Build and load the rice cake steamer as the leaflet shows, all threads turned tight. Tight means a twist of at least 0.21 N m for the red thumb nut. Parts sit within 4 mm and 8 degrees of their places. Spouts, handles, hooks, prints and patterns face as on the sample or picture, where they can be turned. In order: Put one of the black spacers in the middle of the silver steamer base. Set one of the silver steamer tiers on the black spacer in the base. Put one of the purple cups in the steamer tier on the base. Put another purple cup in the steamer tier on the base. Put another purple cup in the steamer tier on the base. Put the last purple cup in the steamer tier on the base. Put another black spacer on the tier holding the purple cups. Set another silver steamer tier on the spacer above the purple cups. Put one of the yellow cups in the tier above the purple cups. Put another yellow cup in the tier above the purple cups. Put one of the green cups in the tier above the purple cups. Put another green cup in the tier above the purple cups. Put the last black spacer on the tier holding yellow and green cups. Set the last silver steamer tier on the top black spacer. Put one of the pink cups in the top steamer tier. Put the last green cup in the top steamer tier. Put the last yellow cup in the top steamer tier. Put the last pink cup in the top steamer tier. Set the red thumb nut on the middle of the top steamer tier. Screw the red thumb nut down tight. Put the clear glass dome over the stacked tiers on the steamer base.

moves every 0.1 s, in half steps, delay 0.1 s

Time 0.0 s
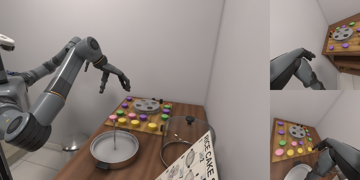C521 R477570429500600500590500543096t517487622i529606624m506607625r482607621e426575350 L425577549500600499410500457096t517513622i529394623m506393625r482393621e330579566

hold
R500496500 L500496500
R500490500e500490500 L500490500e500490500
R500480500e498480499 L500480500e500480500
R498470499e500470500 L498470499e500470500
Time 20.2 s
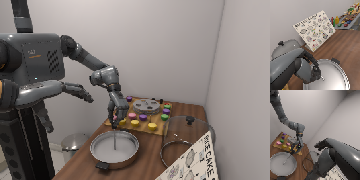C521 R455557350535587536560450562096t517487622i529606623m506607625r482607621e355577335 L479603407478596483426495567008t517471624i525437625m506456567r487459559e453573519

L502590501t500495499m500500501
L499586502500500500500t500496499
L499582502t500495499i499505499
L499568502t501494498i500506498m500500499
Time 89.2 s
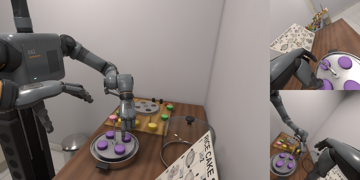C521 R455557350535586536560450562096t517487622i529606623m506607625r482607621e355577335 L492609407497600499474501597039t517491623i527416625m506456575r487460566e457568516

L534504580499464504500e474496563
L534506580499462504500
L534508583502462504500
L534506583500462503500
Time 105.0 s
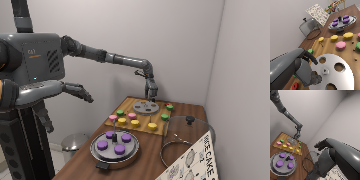C521 R455557350535587536560450562096t517487622i529606623m506607625r482607621e355577335 L527617511488599495456499590022t517480624i526427625m506457575r487460566e439552552

L480538490
L485544492
L493536496
L498524499
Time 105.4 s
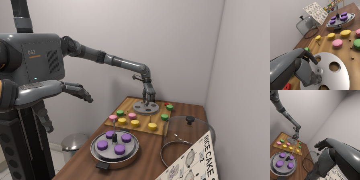C521 R455557350535587536560450562096t517487622i529606623m506607625r482607621e355577335 L523626509488599495455499590022t517480624i526427625m506457575r487460566e437554552

L500512500
L500504500
hold
L500500500
hold
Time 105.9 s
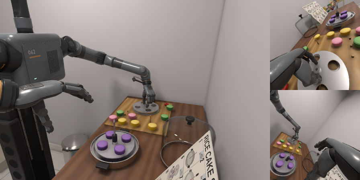C521 R455557350535587536560450562096t517487622i529606623m506607625r482607621e355577335 L523628508488599495455499590022t517480624i526427625m506457575r487460566e437555552

hold
Lt500495500i500506500
hold
Lt500495500i500506500
Lt500496500i500506500
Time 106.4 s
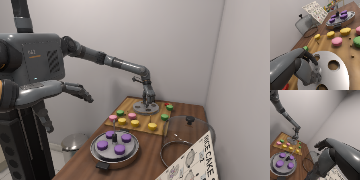C521 R455557350535587536560450562096t517487622i529606623m506607625r482607621e355577335 L523628508488599495455499590015t517476624i525433625m506457575r487460566e437555552

Lt500496500i500506500
Lt500496500
Lt500497499i500505498
Lt501490497i499511496m500500498r500500498
Lt502484495i499516494m500500497r500500497
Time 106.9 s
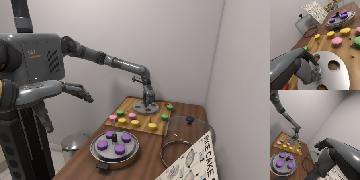C521 R455557350535587536560450562096t517487622i529606623m506607625r482607621e355577335 L523628508488599495455499590011t517474624i525436625m506457575r487460566e437555552

Lt502482495i499517494m500500497r500500497
L498486499t502486496i499514495m500500497r500500497
L495464493t502493499i499508498m500500497r500500497
L488446474500498500500t502494499i500505499m500500497r500500497
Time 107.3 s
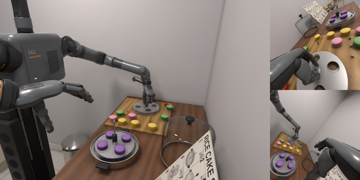C521 R455557350535587536560450562096t517487622i529606623m506607625r482607621e355577335 L523628508488599495455499590004t516469622i525442624m506456571r487459563e437555552

L477444445500494500500t500498500i500502500m500500497r500500497
L470450425500492500500t499506502i500494503m500500506r500500506
L478472449500494500500t499502502i500497503e494478510
L492492482t499500502i500499502
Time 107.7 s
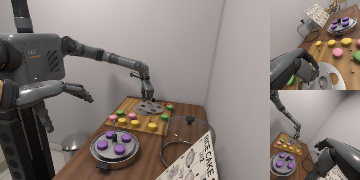C521 R455557350535587536560450562096t517487622i529606623m506607625r482607621e355577335 L518615496489599495452499588000t517466622i524444624m506457572r487460563e434548557

Lt500497501i500505500
Lt500495500i499506500
L502500501500498500500t500503500i500495500
L503500505500492500500t500510500i501486500
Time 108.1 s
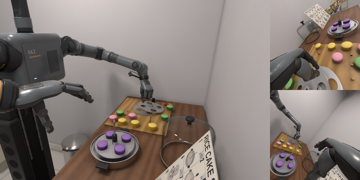C521 R455557350535587536560450562096t517487622i529606623m506607625r482607621e355577335 L517615496489599495451499587000t517463624i524448625m506456575r487459567e434548557

L508500512500484500500t500515500i502482500
L515502519500474500500t500514500i501485500
L519504524500468500500
L519506527500466500500t500504500
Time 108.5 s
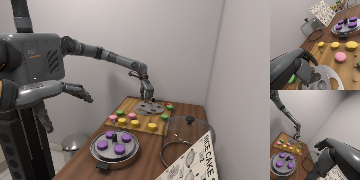C521 R455557350535586536560450562096t517487622i529606623m506607625r482607621e355577335 L520615499489599494438498579019t517478624i526429625m506456575r487459567e432546558

L517504526500466497500
L519504524500466497500
L519504524500466500500
L520504526500466500500
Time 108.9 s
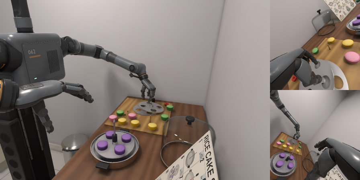C521 R455557350535587536560450562096t517487622i529606623m506607625r482607621e355577335 L524616504491599491422499563023t517481624i526427625m506456575r487459567e430545559

L519506527500466500500
L519506527501466498500
L519504527501466498500
L519504524500466500500
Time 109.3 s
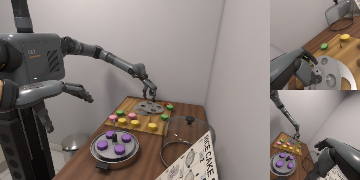C521 R455557350535587536560450562096t517487622i529606623m506607625r482607621e355577335 L529618510494599489407498537023t517481624i526427625m506456575r487459567e429546560

L518504521498468499500
L512504516498476499500
L508502512501486498500
L505500507503492500500
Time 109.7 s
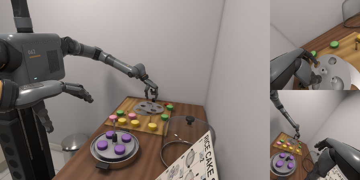C521 R455557350535587536560450562096t517487622i529606623m506607625r482607621e355577335 L532618515497599488402499518023t517481624i526427625m506456575r487459567e428549559

hold
hold
hold
hold
L501512490496500510500
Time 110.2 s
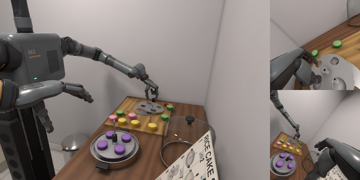C521 R455557350535587536560450562096t517487622i529606623m506607625r482607621e355577335 L533618515497599489401499515023t517481624i526427625m506456575r487459567e428549559

L503524481494500519500
L504536480494500519500
L502544483494500516500
L501538490496500510500
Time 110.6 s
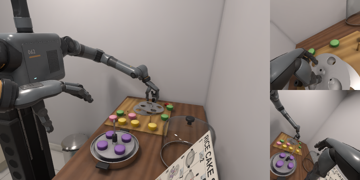C521 R455557350535587536560450562096t517487622i529606623m506607625r482607621e355577335 L533625511485598485402487516023t517481624i526427625m506456575r487459567e434554554

L500526497500500503500
L499512502e504500498
hold
L500500500
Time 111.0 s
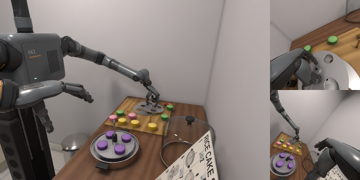C521 R455557350535587536560450562096t517487622i529606623m506607625r482607621e355577335 L532629511482597484402485516023t517481624i526427625m506456575r487459567e435555553

hold
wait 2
L500502500
hold
L502502501
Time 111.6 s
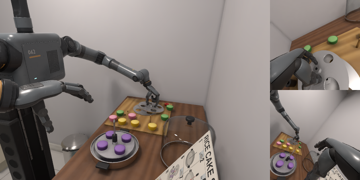C521 R455557350535587536560450562096t517487622i529606623m506607625r482607621e355577335 L532630511482597484402485516023t517481624i526427625m506456575r487459567e435555553

hold
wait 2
Lt500493500i499505500
hold
Lt500494500i499506500
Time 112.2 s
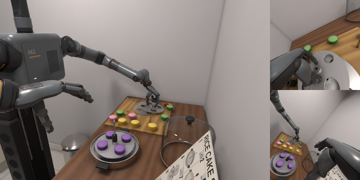C521 R455557350535587536560450562096t517487622i529606623m506607625r482607621e355577335 L533630511482597484402485516018t517478624i526429625m506456575r487459567e435555553

Lt500495500i499506500
Lt500496500i499506500
L498502499t500496500i499506500
Lt500499499i500503499
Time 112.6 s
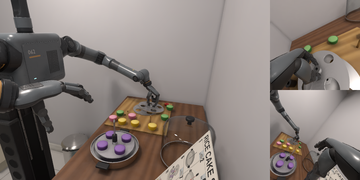C521 R455557350535587536560450562096t517487622i529606623m506607625r482607621e355577335 L533630511483597484402485516011t517473624i525435626m506456575r487459567e435555553

Lt501495499i500506498m500500499r500500499
Lt501491498i499510497m500500497r500500497
Lt501489497i499511496
Lm500500497r500500497
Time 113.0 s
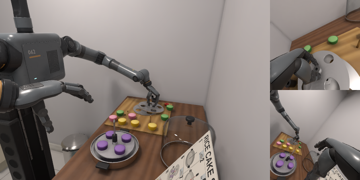C521 R455557350535587536560450562096t517487622i529606623m506607625r482607621e355577335 L533630511483597484402485516009t516472624i525436625m506456573r487459565e435555553

Lt501489497i499511496m500500497r500500497
Li499511497m500500497r500500497
Lm500500497r500500497
hold
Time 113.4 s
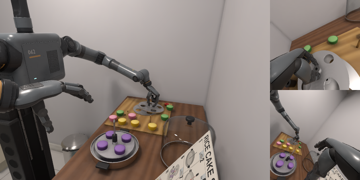C521 R455557350535587536560450562096t517487622i529606623m506607625r482607621e355577335 L533630510482597484402485516008t516471623i525436625m506456569r487459561e435555553

Lt503485496i499516495m500500497r500499497
Lt503483495i499517494m500500497
L500500500m500500497r500499498
L500498500i499517494m500499498r500499499
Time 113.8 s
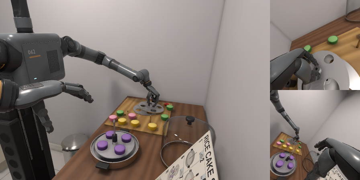C521 R455557350535587536560450562096t517487622i529606623m506607625r482607621e355577335 L533630510483597484402485516008t516471623i525437625m506456566r487458558e435555553

L500496500m500499498r500499499
L500492500
L500486500500500497500
L500480500501500496500
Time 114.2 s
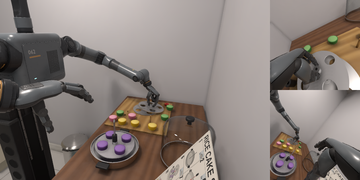C521 R455557350535587536560450562096t517487622i529606623m506607625r482607621e355577335 L533629510482597484402485516008t515471623i525437625m506455563r486457557e435555554

L499476502502500491500
L498470499505500486500
L497470497506500484500
L497474497505500486500
